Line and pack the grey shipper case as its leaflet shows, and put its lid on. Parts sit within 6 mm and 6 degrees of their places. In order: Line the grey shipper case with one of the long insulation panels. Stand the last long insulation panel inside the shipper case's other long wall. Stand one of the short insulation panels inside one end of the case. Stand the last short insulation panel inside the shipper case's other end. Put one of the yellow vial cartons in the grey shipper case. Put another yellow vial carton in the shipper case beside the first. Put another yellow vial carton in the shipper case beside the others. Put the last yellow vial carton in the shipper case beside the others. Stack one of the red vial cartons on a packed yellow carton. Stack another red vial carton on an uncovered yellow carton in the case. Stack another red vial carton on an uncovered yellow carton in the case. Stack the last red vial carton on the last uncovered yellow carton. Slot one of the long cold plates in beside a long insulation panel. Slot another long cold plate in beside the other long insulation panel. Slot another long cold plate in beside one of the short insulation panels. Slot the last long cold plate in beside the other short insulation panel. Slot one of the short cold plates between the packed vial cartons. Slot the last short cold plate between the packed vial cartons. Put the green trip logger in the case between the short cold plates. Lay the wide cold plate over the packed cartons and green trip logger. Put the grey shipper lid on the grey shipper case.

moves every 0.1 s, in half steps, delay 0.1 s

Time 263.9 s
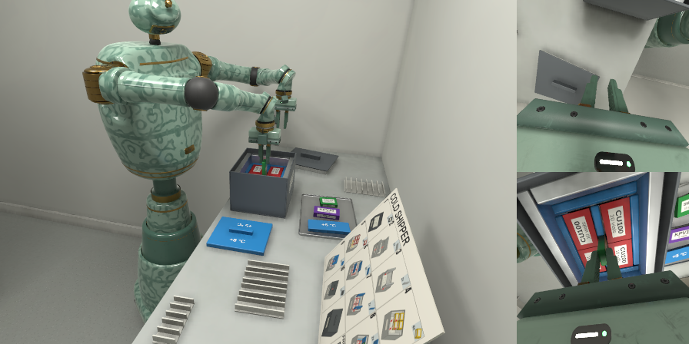C526 R506623517502600500598498478013e460548465 L525605578499600500403499523021e493561642

R500536500
R499536499
R499528499
R499518501
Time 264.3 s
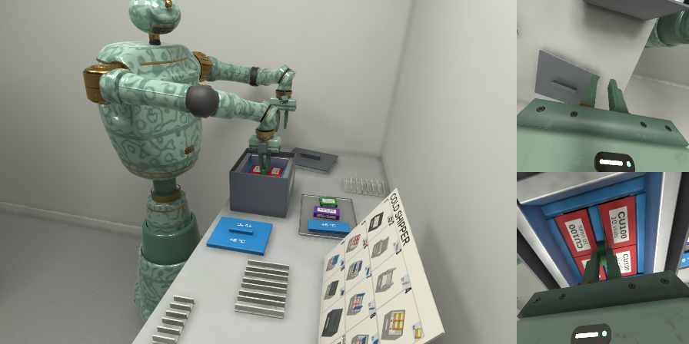C526 R506630517502600500598498478013e460553466 L525605578499600500403499523021e493561642

hold
hold
R499498499
hold
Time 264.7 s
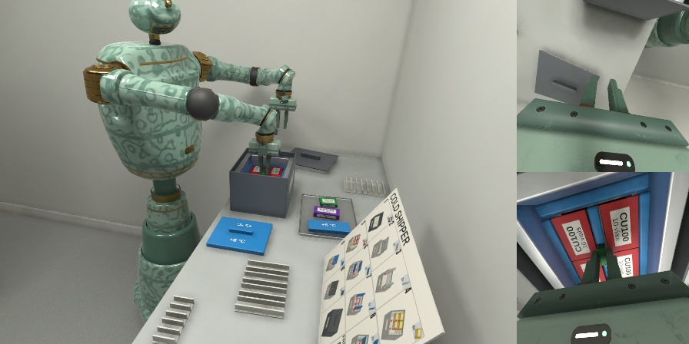C526 R506632517502600500598498478013e460554466 L525605578499600500403499523021e493561642

R499500499500500500509
hold
hold
hold
